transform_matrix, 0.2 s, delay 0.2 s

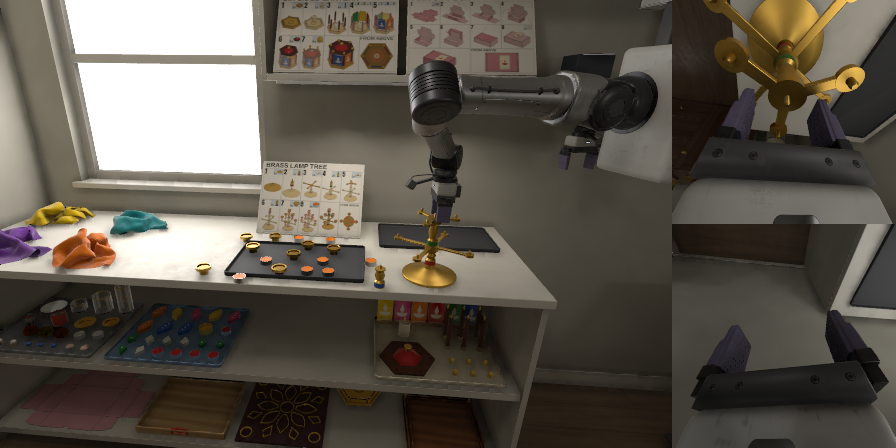R 453 -149 306, 0 0 -100, 1 100 0, 94. L 286 446 208, 0 0 -100, 97 -25 0, 66. Base. Camera -707 966 570, 92 -19 -35, -19 -98 1
right matrix: -1.000 0.009 -0.002 0.453 0.009 1.000 -0.002 -0.149 0.002 -0.002 -1.000 0.306; gripper: 0.094
left matrix: 0.250 0.968 0.003 0.286 0.968 -0.250 0.000 0.446 0.001 0.002 -1.000 0.208; gripper: 0.066
base: 0.000 0.000 0.000

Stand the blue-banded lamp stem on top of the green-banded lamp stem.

left matrix: -0.109 0.994 -0.005 0.255 0.994 0.109 0.001 0.503 0.001 -0.005 -1.000 0.242
